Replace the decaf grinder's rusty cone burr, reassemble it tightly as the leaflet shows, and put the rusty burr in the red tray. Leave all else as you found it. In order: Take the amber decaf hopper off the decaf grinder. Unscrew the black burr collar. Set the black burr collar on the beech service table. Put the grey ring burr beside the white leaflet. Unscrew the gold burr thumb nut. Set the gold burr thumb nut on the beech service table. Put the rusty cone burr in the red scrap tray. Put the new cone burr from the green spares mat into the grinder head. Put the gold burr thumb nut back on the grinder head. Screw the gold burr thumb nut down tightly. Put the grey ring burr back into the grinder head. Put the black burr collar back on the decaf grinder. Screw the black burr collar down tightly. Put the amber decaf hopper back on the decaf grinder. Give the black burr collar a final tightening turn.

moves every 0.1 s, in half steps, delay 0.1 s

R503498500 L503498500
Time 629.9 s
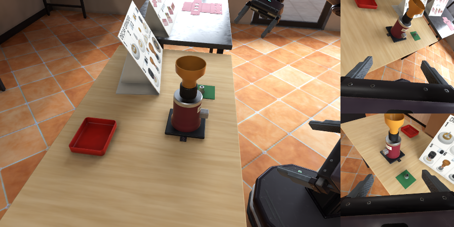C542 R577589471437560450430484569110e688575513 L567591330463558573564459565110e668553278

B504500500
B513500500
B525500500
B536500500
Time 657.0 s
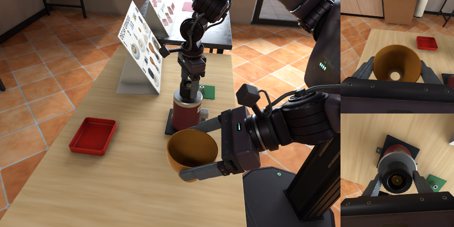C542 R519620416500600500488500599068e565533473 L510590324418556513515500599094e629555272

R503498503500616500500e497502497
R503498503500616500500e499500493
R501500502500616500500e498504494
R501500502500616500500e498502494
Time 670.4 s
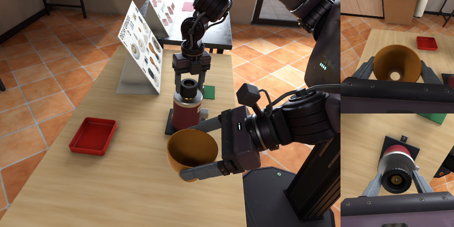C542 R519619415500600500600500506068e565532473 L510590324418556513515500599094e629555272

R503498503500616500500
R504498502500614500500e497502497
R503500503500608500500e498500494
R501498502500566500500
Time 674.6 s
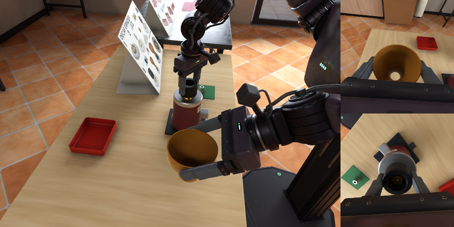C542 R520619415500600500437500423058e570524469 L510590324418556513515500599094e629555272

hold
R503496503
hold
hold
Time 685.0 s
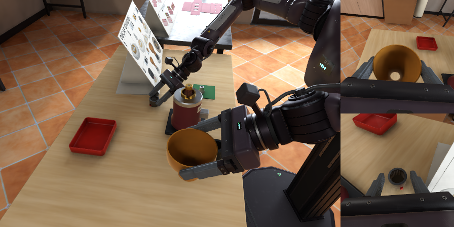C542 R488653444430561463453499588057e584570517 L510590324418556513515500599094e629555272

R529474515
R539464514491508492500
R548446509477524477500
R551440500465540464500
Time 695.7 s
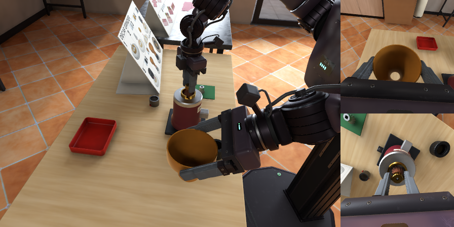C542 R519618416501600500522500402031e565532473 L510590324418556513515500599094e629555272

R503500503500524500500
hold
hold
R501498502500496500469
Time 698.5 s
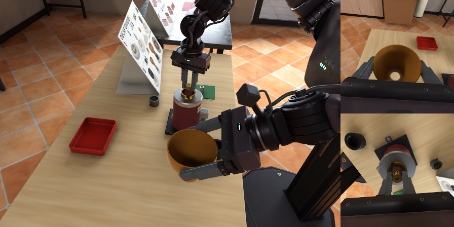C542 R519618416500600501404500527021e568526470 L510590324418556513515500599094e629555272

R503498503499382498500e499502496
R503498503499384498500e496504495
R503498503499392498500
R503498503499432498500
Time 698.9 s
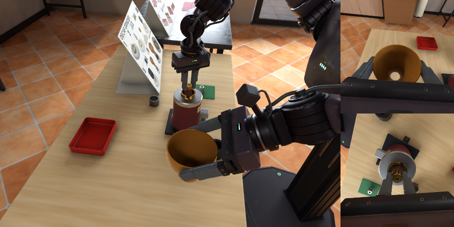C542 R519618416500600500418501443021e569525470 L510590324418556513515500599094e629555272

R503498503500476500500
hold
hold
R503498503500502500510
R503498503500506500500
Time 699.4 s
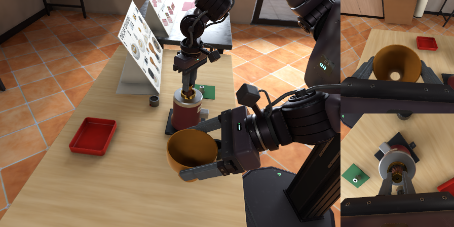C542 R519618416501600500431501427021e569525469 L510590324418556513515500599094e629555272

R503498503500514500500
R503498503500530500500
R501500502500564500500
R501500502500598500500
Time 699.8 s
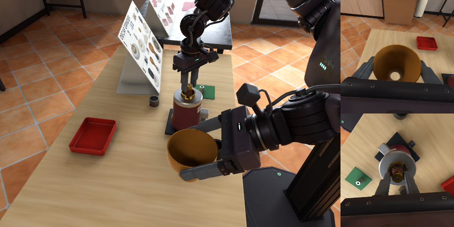C542 R519617416501600500419501441031e568526470 L510590324418556513515500599094e629555272

R503500503500614500500
R503500503501618502500
R501498502501618502500e493510498
R503498500500618500500e498502494
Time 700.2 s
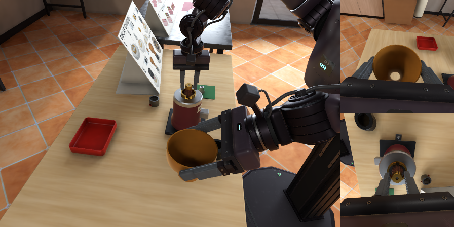C542 R519618416501600500403501524031e566531472 L510590324418556513515500599094e629555272

R504498502500618500500e498502494
R503500503500618500500e496506495
R503498503501616502500e498500494
R503498503501618502500e498500494
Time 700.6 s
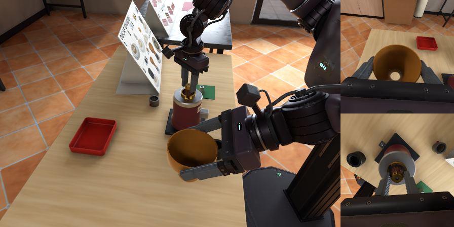C542 R519618416501600500458500591031e566531472 L510590324418556513515500599094e629555272

R501498502500618500500e498500494
R501500502500618500500e496506495
R503500503500618500500e498504494
R503500503500618500500e499500493
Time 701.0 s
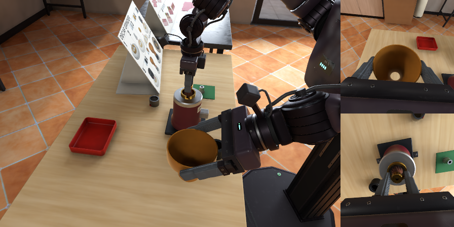C542 R519618416501600500545500589031e566531473 L510590324418556513515500599094e629555272

R503498503501616502500e496502493
R504498502501616502500e496500493
R504500502500618500500e496504495
R501498502500618500500e498502494
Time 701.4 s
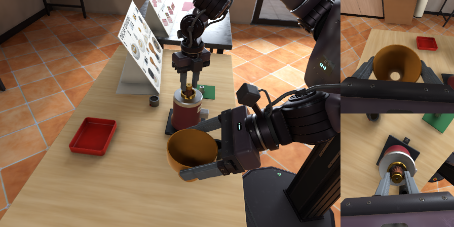C542 R519618416500600500598500521031e566531473 L510590324418556513515500599094e629555272

R500498503500618500500e496504495
R501498502500618500500e498500494
R503500503500616500500e496506495
R504500502500616500500e498504494
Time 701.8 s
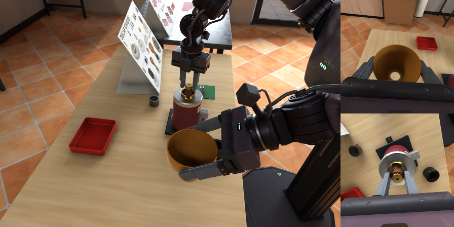C542 R519618416501600500577500437031e565531472 L510590324418556513515500599094e629555272

R503500503500618500500
R501498502500610500500e490516501
R503500503500568500500
hold
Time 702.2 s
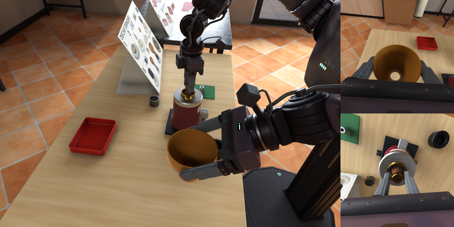C542 R519618415501600500506500400031e565533473 L510590324418556513515500599094e629555272

R503498503500504500500
R501498502500500500500
hold
R503500503500498500469
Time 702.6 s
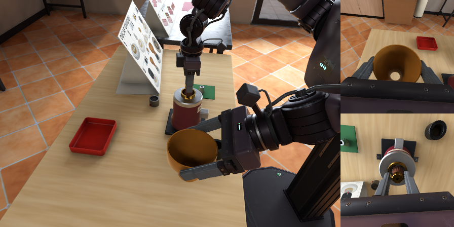C542 R519618415501600500502500400031e564533473 L510590324418556513515500599094e629555272

hold
R503498503500496500500
R501498502500486500500
R503498503500470500500
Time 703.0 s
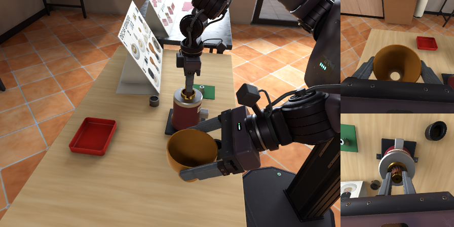C542 R519618415501600500505500400021e564533473 L510590324418556513515500599094e629555272

R503498503500434500500
R503498503500400500500e508480488
R503498503498386501500
R503498503499382498500e512476484
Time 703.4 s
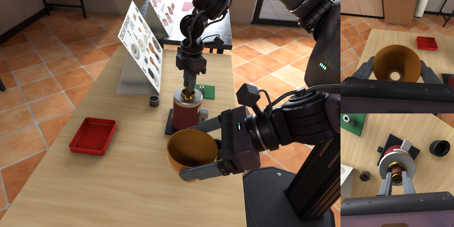C542 R519618416500600501559500419021e566529472 L510590324418556513515500599094e629555272

R503498503499382498500
R503498503499384498500e504490489
R503498503499384498500
R503498503499382498500e499500493
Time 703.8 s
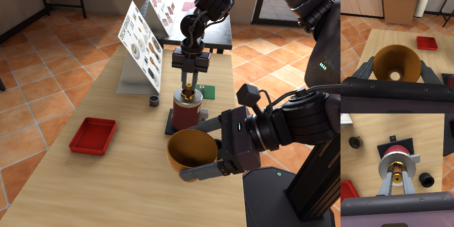C542 R519618416500600501600500495021e568526470 L510590324418556513515500599094e629555272

R503498503499382498500e496504495
R503498503499382498500e498502494
R503498503499382498500e496504495
R503498503499384498500e498502494
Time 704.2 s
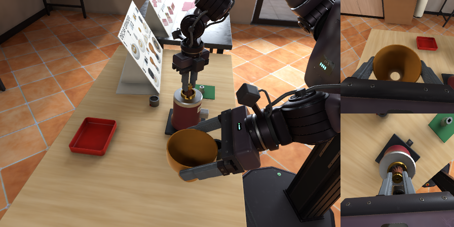C542 R519618416500600501566500575021e568526470 L510590324418556513515500599094e629555272

R503498503499384498500e498502494
R503498503499382498500e495506497
R503498503499382498500
R503498503499382498500e498502494
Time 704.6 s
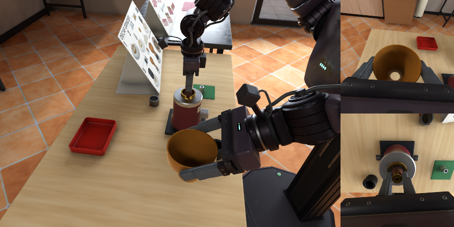C542 R519618415500600500483500598021e569525470 L510590324418556513515500599094e629555272

R503498503499382498500e493510498
R503498503499382498500
R503498503499382498500e498500494
R503498503499382498500e494508500
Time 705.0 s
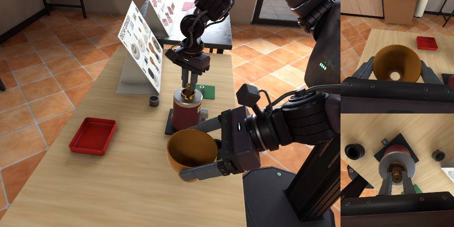C542 R519618415500600501412500548021e568525470 L510590324418556513515500599094e629555272

R503498503499382498500
R503498503499382498500e498502494
R503498503499382498500
R503498503499392498500
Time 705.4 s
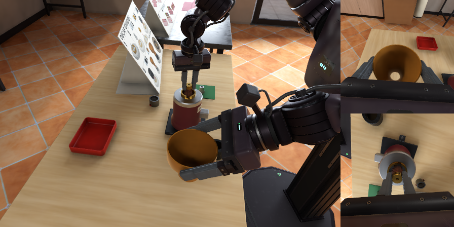C542 R519618415500600500408500461021e569525470 L510590324418556513515500599094e629555272

R503498503500432500500
R503498503500476500500
hold
hold
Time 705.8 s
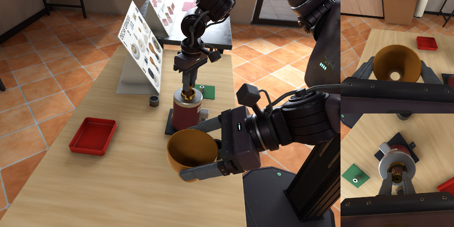C542 R519617415500600500431500427021e570523469 L510590324418556513515500599094e629555272

R503498503500502500510
R503498503500506500500
R503498503500514500500
R503498503500530500500
R503498503500564500500
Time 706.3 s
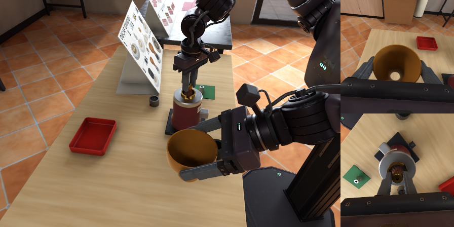C542 R519617415500600500426500433031e570524469 L510590324418556513515500599094e629555272

R501500502500598500500
R500500503500614500500
R503500503500616500500
R503500503500616500500
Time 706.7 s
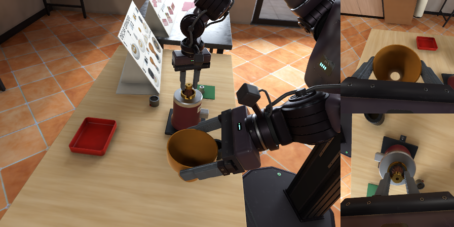C542 R519617416501600500400501501031e566529472 L510590324418556513515500599094e629555272

R503498503500618500500e493510498
R503498503501618502500e496502493
R503498500501616502500e498500491
R503500500500616500500e496504495
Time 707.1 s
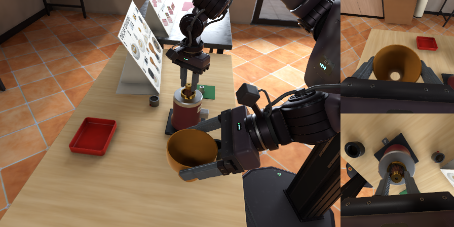C542 R519617416500600500438500579031e566531472 L510590324418556513515500599094e629555272

R501498502500616500500e498502494
R503500503500616500500e498500494
R503500503500616500500e498502494
R503498503501618502500e498504494
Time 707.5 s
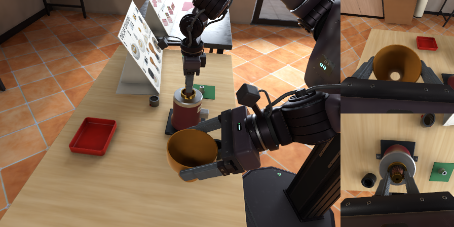C542 R519618415501600500522500598031e566531472 L510590324418556513515500599094e629555272

R503498503501618502500e496504495
R501498502500616500500e498500494
R501500502500616500500e498502494
R503500503500618500500e499500493
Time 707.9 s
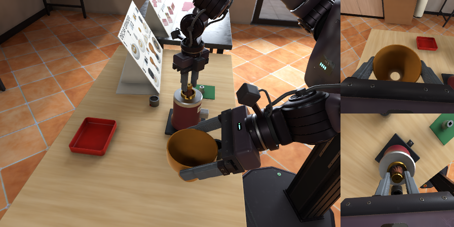C542 R519617416500600500590500544031e566531472 L510590324418556513515500599094e629555272

R503498503500618500500
R503498503500616500500e498502494
R503500503500616500500e498498491
R503498500500616500500e498498491
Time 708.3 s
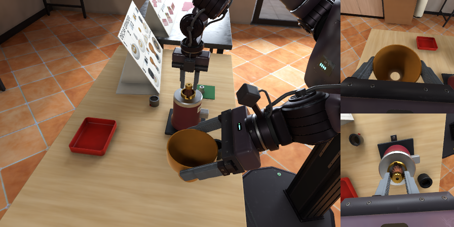C542 R519618416501600500591500458031e566531473 L510590324418556513515500599094e629555272

R501498502500616500500e496504495
R503498503500616500500e496504495
R503500503500610500500
R503500503500568500500
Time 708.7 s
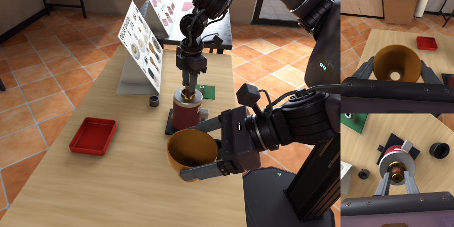C542 R519617416501600500525500403031e565532473 L510590324418556513515500599094e629555272

R503500503
R501498502500502500500
R501498502500500500500
hold
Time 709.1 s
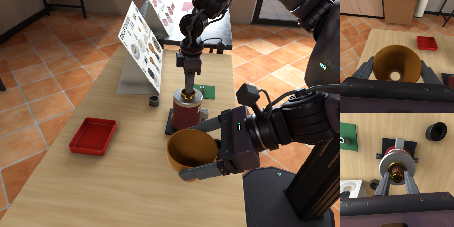C542 R519617416501600500505500400031e565533473 L510590324418556513515500599094e629555272

R503500503500500500469
R503500503500498500500
R503498503500494500500
R503498500500486500500
R503498500500470500500e503490492
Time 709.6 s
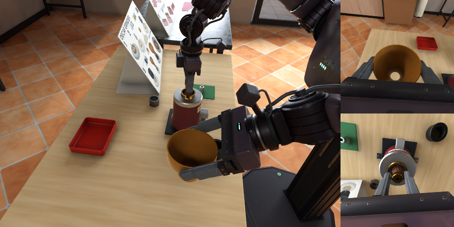C542 R519617416501600500509500400029e565532473 L510590324418556513515500599094e629555272

R503498503498434501500
R503498503498400501500e509480486
R503498503500386500500
R503498503500384500500
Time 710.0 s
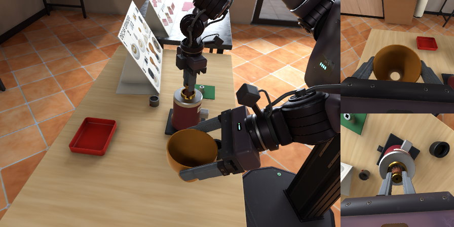C542 R519617415500600500561500421021e567528471 L510590324418556513515500599094e629555272

R503498503499382498500
R503498503499382498500
R503498503499384498500e498500494
R503498503499382498500e492510499
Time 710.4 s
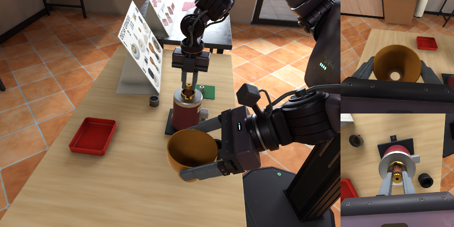C542 R519617415500600501600500499021e569525470 L510590324418556513515500599094e629555272

R503498503499382498500
R503498503499382498500e498504494
R503498503499384498500e495508497
R503498503499384498500e496504495
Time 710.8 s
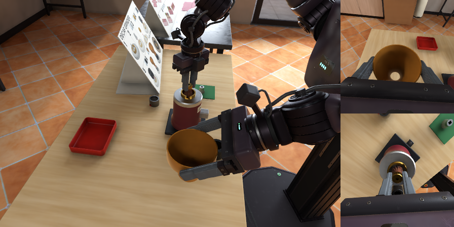C542 R519617415500600500564500577021e568526470 L510590324418556513515500599094e629555272

R503498503499382498500e496502495
R503498503499382498500
R503498503499382498500e498502494
R503498503500382500500e495508497
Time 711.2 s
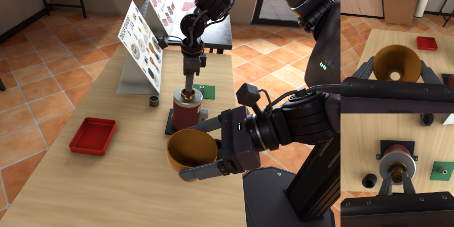C542 R519617415500600500480500598021e569525470 L510590324418556513515500599094e629555272

R503498503499382498500
R503498503499384498500e498502494
R503498503500382500500e493508498
R503498503499382498500e496504495
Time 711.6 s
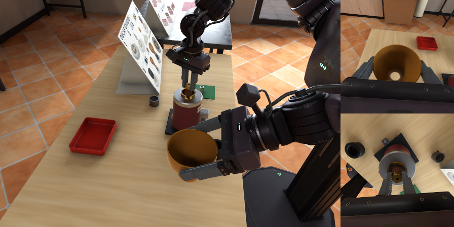C542 R519617415500600501411500546021e568526470 L510590324418556513515500599094e629555272

R503498503499382498500e498502494
R503498503499382498500e498502494
R503498503499382498500e496502495
R503498503499390498500
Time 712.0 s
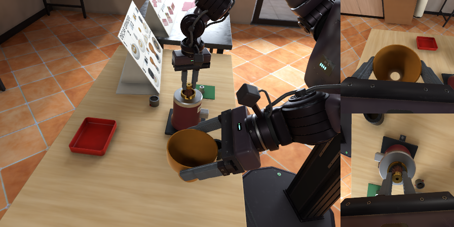C542 R519617415500600501409500458021e569525470 L510590324418556513515500599094e629555272

R503498503499432498500
hold
hold
hold
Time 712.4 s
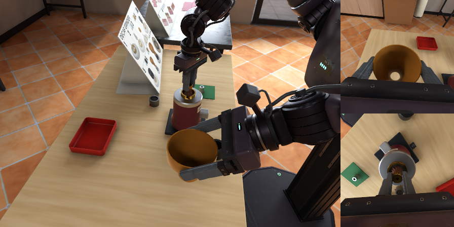C542 R519617415500600500434500425021e569524469 L510590324418556513515500599094e629555272

R503498503500502500510
R503498503500506500500
R503498503499514498500
R503498503500530500500
R503498503500564500500
